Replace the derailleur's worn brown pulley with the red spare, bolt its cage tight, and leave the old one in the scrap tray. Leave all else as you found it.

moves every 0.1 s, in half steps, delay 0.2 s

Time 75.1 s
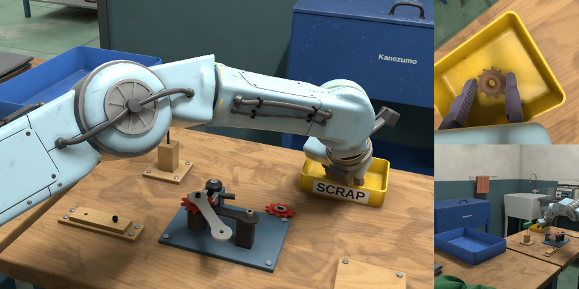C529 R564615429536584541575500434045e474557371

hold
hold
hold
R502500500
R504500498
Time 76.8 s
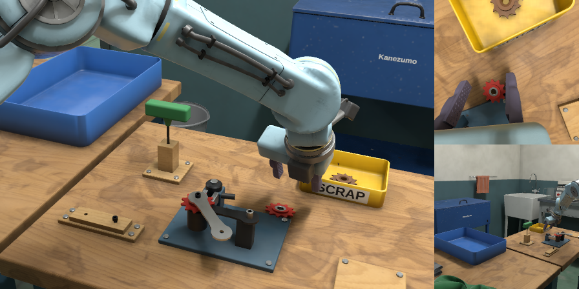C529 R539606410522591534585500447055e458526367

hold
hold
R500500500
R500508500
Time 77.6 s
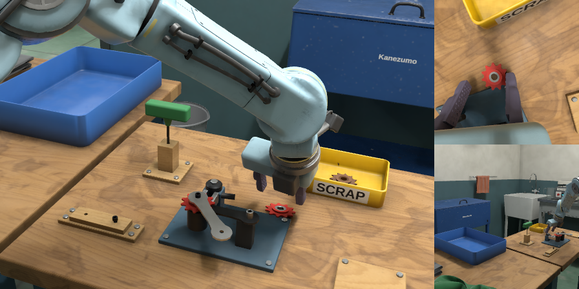C529 R534609407519593532586500450055e457523366

R500520498
R498516500
R496506502
R496500504
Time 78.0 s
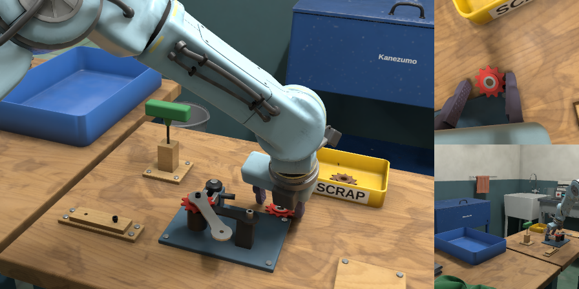C529 R534615406519593532587500450055e459526366

hold
hold
R500500500500500500460
R500500500500500500460
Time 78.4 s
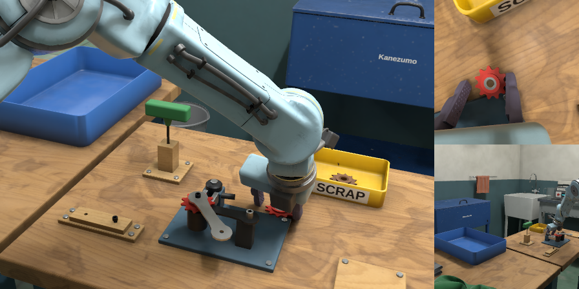C529 R534616407519593532586500450055e459526367

R500500500500500500460
R500500500500500500460
R500500500500500500490
R500500500500500500490
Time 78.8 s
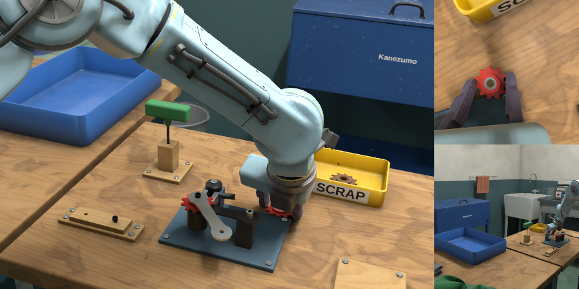C529 R534616407519593532586500450045e459526367

R500500500500500500490
R500498500
R500496500
hold
hold
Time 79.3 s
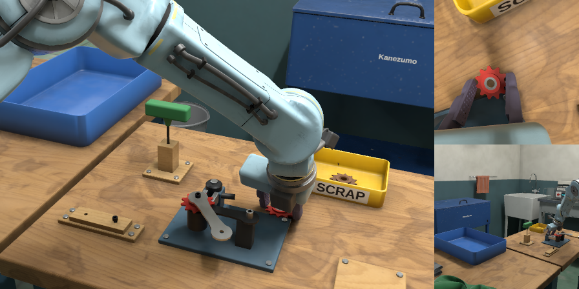C529 R534616407519593532586500450045e459526367

hold
R493464491500502500500
R484430478500506500500
R474424463500508500500
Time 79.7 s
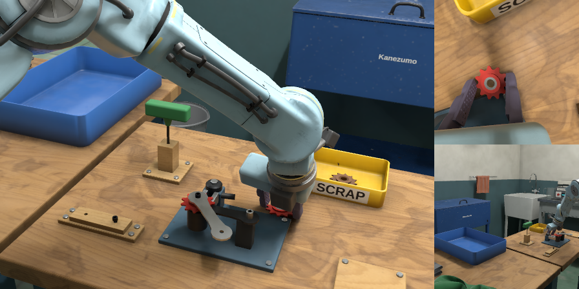C529 R534615407519593532586500450045e458526367

R467438452500512500500
R460446441500514500500
R455460437498514502500
R451476430498516502500e456446459
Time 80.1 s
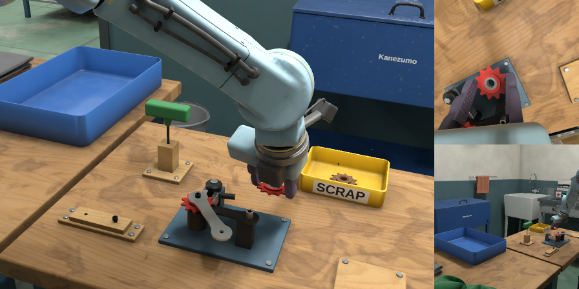C529 R527599398522592531582500443045e450514361

R449488430500518500500
R456496439500516500500
R467500456500510500500
R483502474498506500500
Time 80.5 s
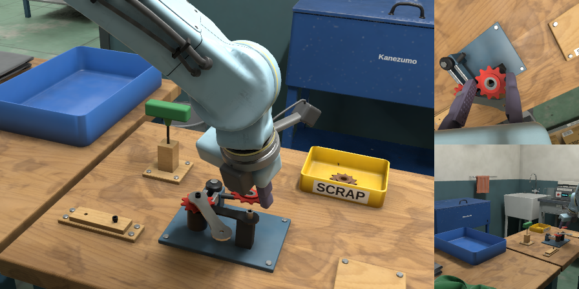C529 R517594383525593528575500434045e440502352

hold
R500502500500500502500
hold
hold
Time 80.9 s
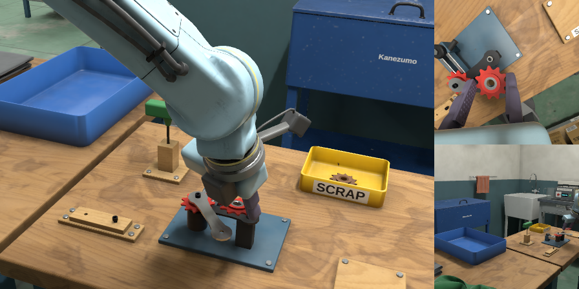C529 R514595378526593527572500431045e436498349

R509504511505500494500
R518508520511500489500
R523510525513500487500
R523510525514500485500
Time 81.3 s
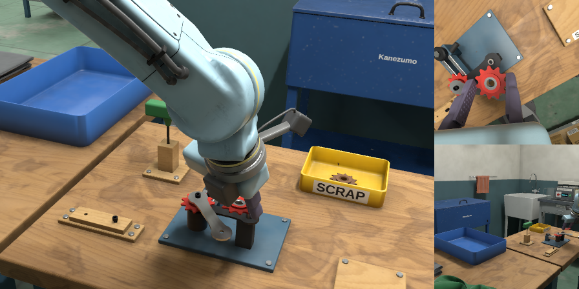C529 R515595380528591529572500431045e437499349

R516514518
R508514505504500496500
R500510502
R500506500
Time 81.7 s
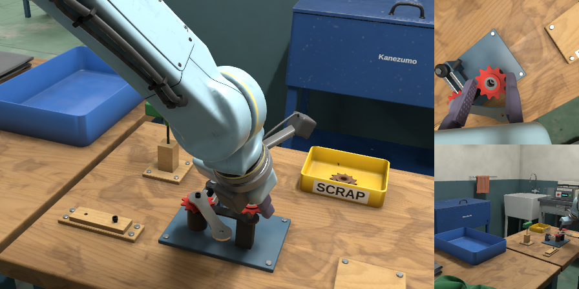C529 R519598384535587536572500431045e442500347

R500504502
R500504500
R500506498
hold
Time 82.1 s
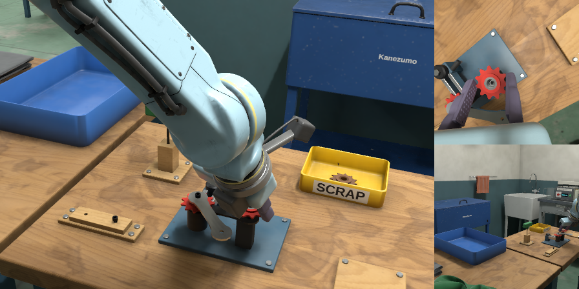C529 R519599384535586537572500431045e444500346

R500504500
hold
hold
hold
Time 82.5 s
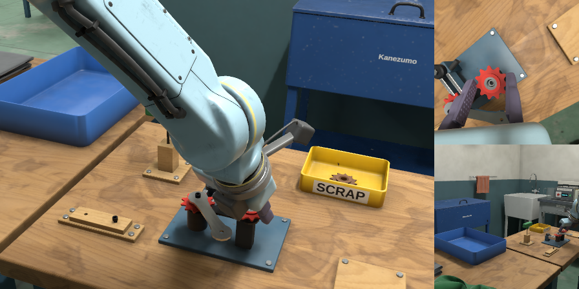C529 R519600384535586537572500431045e444500346

R500504500
R500508500
R500508500
R500506500500500500510
hold
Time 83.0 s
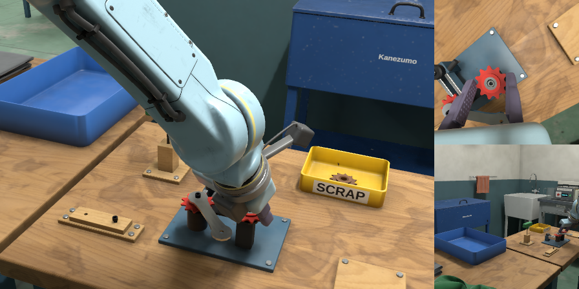C529 R519601384535586537572500431045e445501346

hold
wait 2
R502500498
R504498496
R502492498
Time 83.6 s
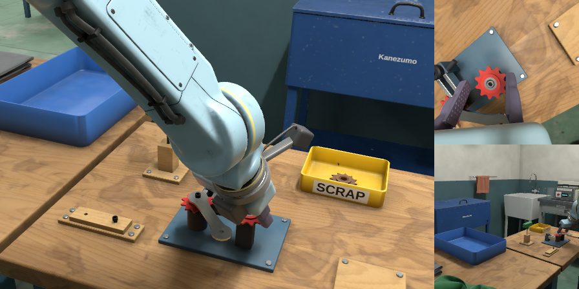C529 R519602384535586537572500431055e445501346

R500484500500498500500
R494476501496486504500
R488472501491470507500
R478478500483448510500
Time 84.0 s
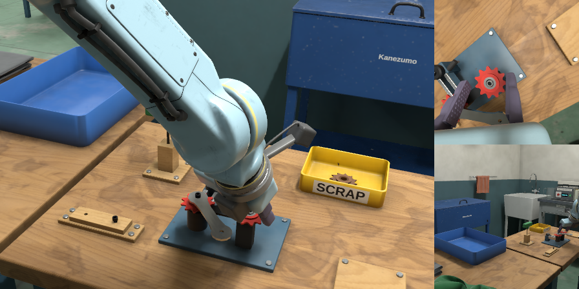C529 R519600383535586537573500431055e444500346

R472490497476430514473
R468498499473422511500
R468500499469422507500
R466500500468422502500
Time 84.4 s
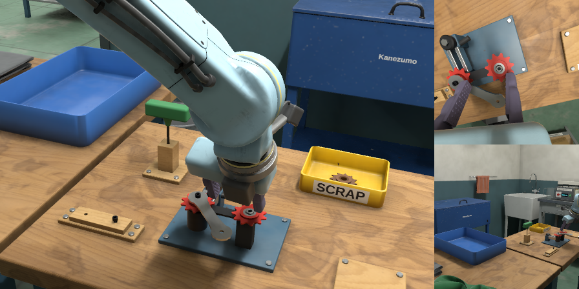C529 R515595383514593535593500463051e444500346

R468500502470424499500
R474500501476434495500
R480500500483450494500
R488500501490472497500
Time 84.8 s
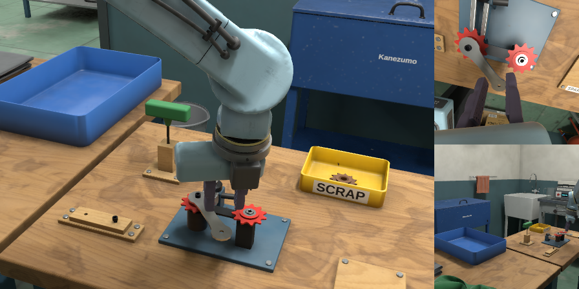C529 R507595383497599515598499522028e445502348

hold
hold
R500508500
R498514500
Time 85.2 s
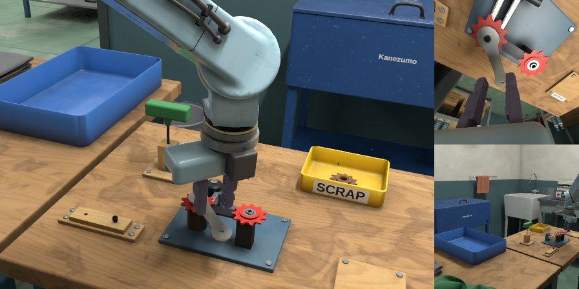C529 R505595383497600506589500545028e443502350

R498518500
R500520500
R500520500
R498518500
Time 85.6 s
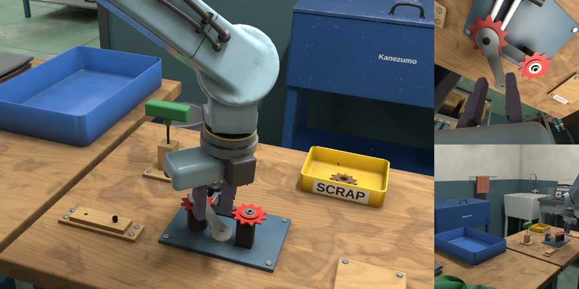C529 R504598383497600506590500544028e444503350

R496508498
R494502497
R496500498
hold
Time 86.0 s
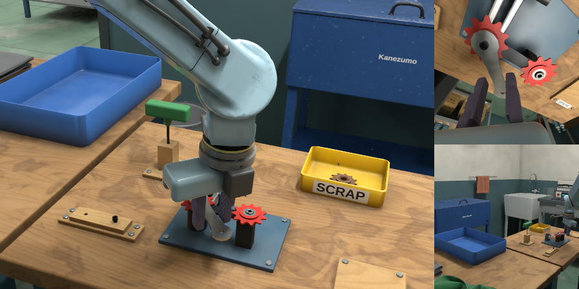C529 R504601383497600506590500544028e445504351

hold
R500500500498500500472
hold
R500500500500500500500
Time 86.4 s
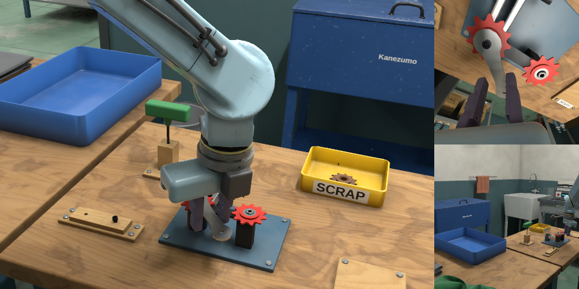C529 R504601383497600506590500544028e445503351

hold
hold
hold
R500498500
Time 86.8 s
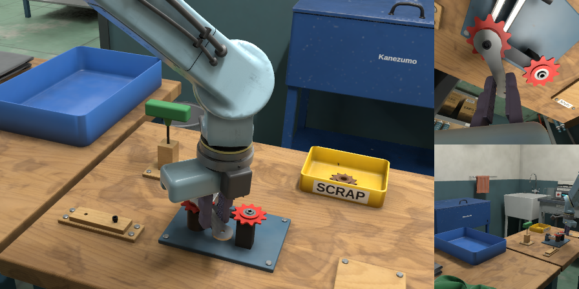C529 R503601383497600506590500544015e444503351

R500496500496500498500
R500494500490500495500
R500494500489500495500
R500494500490500495500
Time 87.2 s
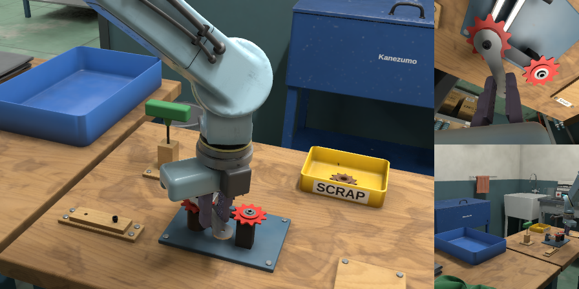C529 R503601383499600503590500544015e444503352

R500494500490500495500
R500494500490500495500
hold
hold
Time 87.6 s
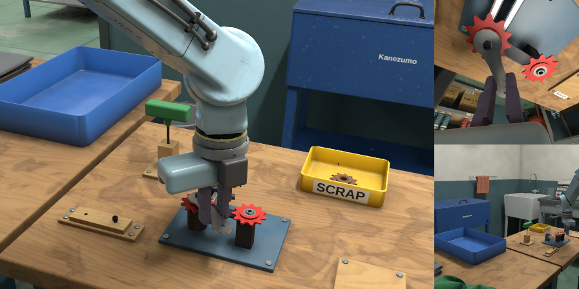C529 R503600383503600495590500544015e441504355

hold
R504498502500490500500
R508498505500480500500
R513498509500466500500e517502490
